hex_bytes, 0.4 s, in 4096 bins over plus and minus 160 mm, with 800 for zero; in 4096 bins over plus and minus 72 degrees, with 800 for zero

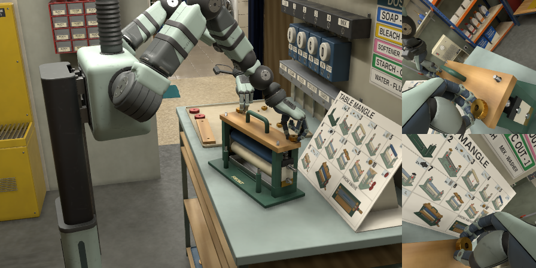R 255 547 1309, -1 100 -2, 94 0 -34, 17, tips 12 25 105, 20 53 105, 6 56 105, -9 36 47. L 126 547 1572, 0 100 -5, -17 5 98, 0, tips 4 -36 99, 21 -53 105, 5 -44 102, -8 -36 47. Base. Camera 1605, -1 38 93, 100 3 0

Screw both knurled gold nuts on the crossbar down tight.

7FD803801800800800FB88008008008008008008008008008008008007FF7FC800800800800FFF8207D47EF80A7EF81D7F884D7D4800800800800800800
